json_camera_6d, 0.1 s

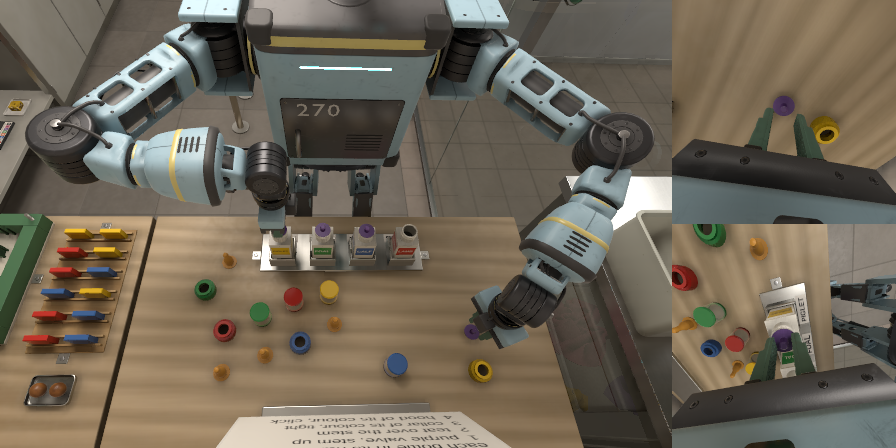R -129 6 795, -5 48 88, -2 -88 48, 22. L 326 234 808, -4 48 88, 36 83 -44, 30. Base. Camera 863, 4 -48 -88
{"right": {"position": [-0.129, 0.006, 0.795], "rotation": [-0.999, -0.006, -0.049, -0.018, -0.876, 0.481], "gripper": 0.022}, "left": {"position": [0.326, 0.234, 0.808], "rotation": [0.933, -0.298, 0.201, 0.358, 0.826, -0.436], "gripper": 0.030}, "base": [0.000, 0.000, 0.000]}

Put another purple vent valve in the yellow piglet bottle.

{"right": {"position": [-0.128, -0.001, 0.774], "rotation": [-0.999, -0.007, -0.048, -0.017, -0.876, 0.483], "gripper": 0.042}, "left": {"position": [0.325, 0.242, 0.822], "rotation": [0.933, -0.298, 0.201, 0.357, 0.827, -0.435], "gripper": 0.030}, "base": [0.000, 0.000, 0.000]}
